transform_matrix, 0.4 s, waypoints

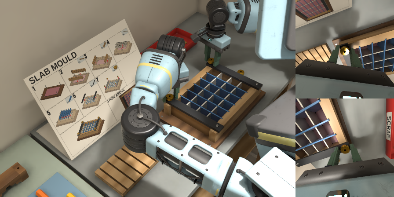R 591 -170 90, 0 -1 -100, 100 0 0, 33. L 556 82 90, 0 -1 -100, -39 -92 1, 33. Base. Camera -92 717 971, 55 -46 -70, -66 -75 -2
right matrix: 0.002 1.000 -0.001 0.591 1.000 -0.002 -0.006 -0.170 -0.006 -0.001 -1.000 0.090; gripper: 0.033
left matrix: 0.919 -0.393 0.004 0.556 -0.393 -0.919 -0.008 0.082 0.007 0.006 -1.000 0.090; gripper: 0.033
base: 0.000 0.000 0.000

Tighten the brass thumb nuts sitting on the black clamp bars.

right matrix: -0.780 0.625 0.004 0.591 0.625 0.780 -0.005 -0.170 -0.006 -0.002 -1.000 0.090
left matrix: 0.882 0.471 -0.003 0.556 0.471 -0.882 -0.010 0.082 -0.007 0.008 -1.000 0.090
